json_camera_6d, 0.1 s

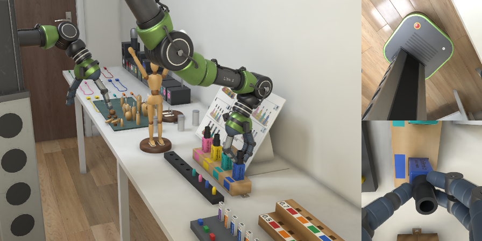R 186 117 1392, 6 93 37, 86 -24 45, 14, tips 0 -17 144, 12 14 146, -12 16 146. L -312 -60 1493, -1 94 34, 96 11 -26, 126, tips 0 75 145, 12 -74 147, -12 -74 147. Base. Camera 697, 1 -94 -34
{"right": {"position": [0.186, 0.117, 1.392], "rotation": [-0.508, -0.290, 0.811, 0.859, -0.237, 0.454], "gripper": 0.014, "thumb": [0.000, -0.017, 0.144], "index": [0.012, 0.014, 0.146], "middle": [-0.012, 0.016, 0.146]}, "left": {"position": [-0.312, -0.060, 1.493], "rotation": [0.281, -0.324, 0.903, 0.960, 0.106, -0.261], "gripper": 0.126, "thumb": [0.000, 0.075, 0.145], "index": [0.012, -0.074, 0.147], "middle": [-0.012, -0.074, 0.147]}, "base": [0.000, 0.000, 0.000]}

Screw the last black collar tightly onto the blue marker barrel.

{"right": {"position": [0.186, 0.116, 1.393], "rotation": [0.104, -0.338, 0.935, 0.992, -0.029, -0.120], "gripper": 0.000, "thumb": [0.000, 0.001, 0.136], "index": [0.012, -0.002, 0.139], "middle": [-0.012, 0.000, 0.139]}, "left": {"position": [-0.312, -0.060, 1.493], "rotation": [0.281, -0.324, 0.903, 0.960, 0.106, -0.261], "gripper": 0.126, "thumb": [0.000, 0.075, 0.145], "index": [0.012, -0.074, 0.147], "middle": [-0.012, -0.074, 0.147]}, "base": [0.000, 0.000, 0.000]}
